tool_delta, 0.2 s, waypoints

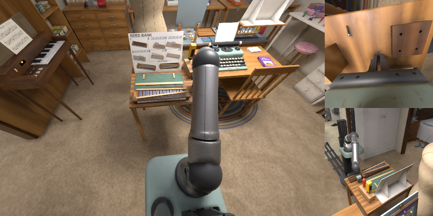R 249 673 676, -8 100 0, 5 0 -100, 8. Camera 1447, 0 82 57, 100 0 0

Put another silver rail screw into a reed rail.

R497502486506496504492
